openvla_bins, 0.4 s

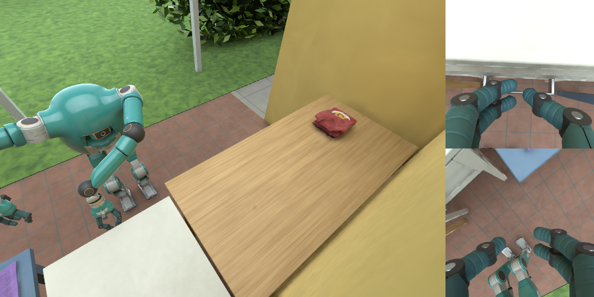R -814 291 848, -1 65 76, -100 1 -3, 33, tips 0 -26 146, 12 25 146, -12 25 147. L -515 367 993, 22 85 48, -81 43 -39, 6, tips 0 12 145, 12 -11 147, -12 -11 146. Base. Camera 1763, 2 -65 -76

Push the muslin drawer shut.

128 128 128 128 128 128 68 128 128 128 128 128 128 128 128 128 131 131 125 128 128 128 14 128 128 128 128 128 128 128 128 128 128 128 128
